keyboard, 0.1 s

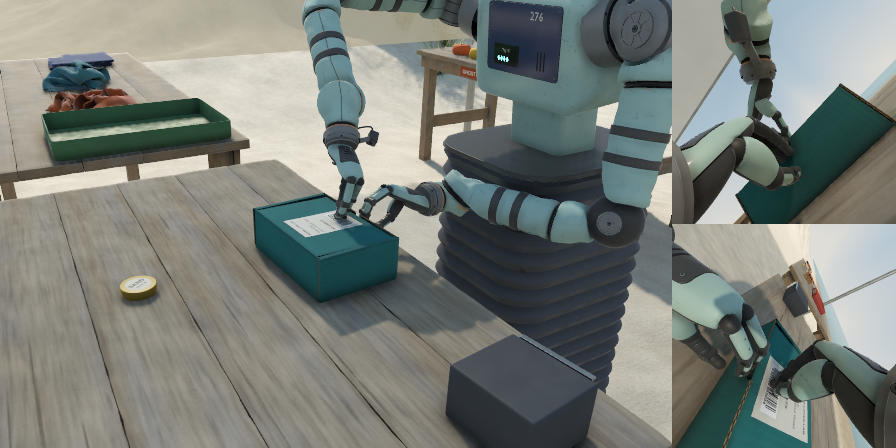R 13 418 972, -22 96 -14, 30 -7 -95, 0, tips 9 36 104, 18 39 104, 4 43 106. L 61 450 1000, -69 57 -44, 49 82 30, 16, tips 13 -24 104, 18 -53 105, 3 -54 105. Base. Camera 505, 0 41 91, 100 -1 0

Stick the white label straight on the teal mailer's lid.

R> d3 w2 thumb 0 -1 1 L> middle 0 0 1
